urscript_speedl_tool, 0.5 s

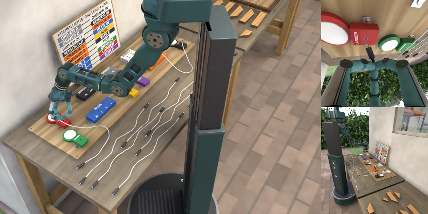R -459 1260 1155, -10 80 -59, 57 -44 -69, 0, tips 0 -6 137, 6 4 138, -7 4 138. Base. Camera 1346, 1 71 70, 100 -1 0

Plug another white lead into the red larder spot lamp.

speedl(in_tool([0.009, -0.013, 0.019, -0.01, -0.01, 0.00]), a=5)
rq_move(247)
set_thumb([0.000, 0.000, 0.000])
set_index([0.000, 0.000, 0.000])
set_middle([0.000, 0.000, 0.000])
set_base([0.000, 0.000, 0.000])
